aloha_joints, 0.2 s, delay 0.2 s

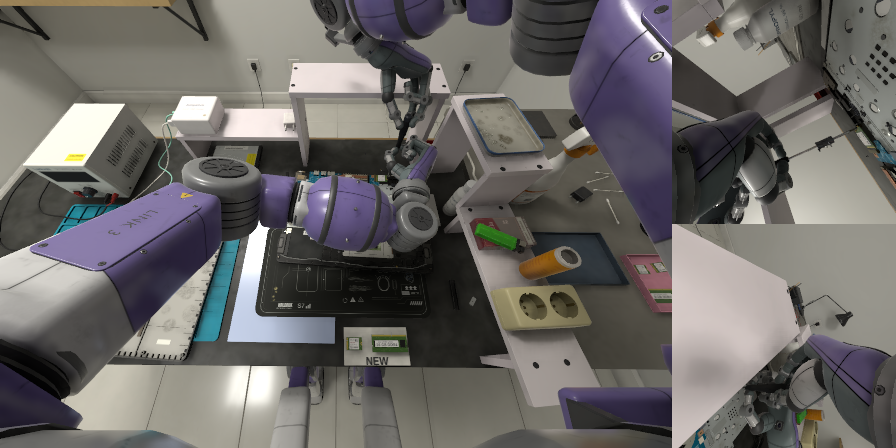R joints 130 2 -123 53 96 -115 103, 544 -136 204, -53 -17 -83, 30 -95 1, 6, tips 15 36 124, 23 57 125, 6 58 125, -10 41 59. L joints 89 -2 -104 88 -30 -85 20, 549 -135 137, 90 43 -11, -44 89 -9, 0, tips 17 -37 106, 19 -56 109, 6 -45 63, -10 -43 56. Torso joints 385. Base. Head 0 63. Camera 163 0 504, 46 0 -89, 0 -100 0
[1.555, -0.032, -1.823, 1.528, -0.519, -1.491, 0.356, 0.00, 0.017, -0.037, 0.106, 0.019, -0.056, 0.109, 0.006, -0.045, 0.063, -0.010, -0.043, 0.056, 2.274, 0.031, -2.146, 0.922, 1.682, -2.015, 1.793, 0.07, 0.015, 0.036, 0.124, 0.023, 0.057, 0.125, 0.006, 0.058, 0.125, -0.010, 0.041, 0.059, 0.385, 0.000, 0.000, 0.000, -0.001, 1.099]

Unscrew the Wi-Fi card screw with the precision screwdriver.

[1.563, -0.029, -1.817, 1.539, -0.514, -1.494, 0.348, 0.11, 0.017, -0.030, 0.106, 0.018, -0.066, 0.108, 0.006, -0.044, 0.069, -0.010, -0.042, 0.061, 2.381, 0.109, -2.171, 1.314, 1.532, -1.838, 1.689, 0.00, 0.017, 0.056, 0.116, 0.021, 0.047, 0.121, 0.006, 0.049, 0.121, -0.010, 0.042, 0.057, 0.384, 0.000, 0.000, 0.000, -0.002, 1.097]
